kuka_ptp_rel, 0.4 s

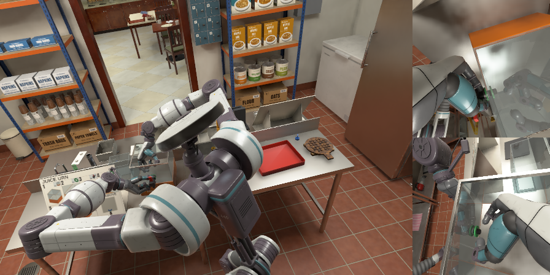R joints 122 47 -118 98 132 -58 16, 601 -115 183, -76 24 -60, 62 55 -56, 23, tips 24 28 133, 25 88 135, 8 54 93. L joints 107 38 -110 100 140 -52 93, 564 -67 150, -50 -86 -1, 3 -3 100, 9, tips 22 -37 153, 24 -77 154, 9 -56 79. Torso joints 485. Base. Camera -381 458 1191, 53 -59 -61, -79 -60 -11

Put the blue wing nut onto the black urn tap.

R: PTP_REL {A1 5.18, A2 1.47, A3 1.76, A4 -0.14, A5 2.64, A6 -6.03, A7 1.58}
R: GRIP(23.5)
L: PTP_REL {A1 -0.39, A2 -0.08, A3 -0.08, A4 -0.21, A5 0.04, A6 0.01, A7 -0.21}
L: GRIP(0.0)
SET_torso({t1 2.1})
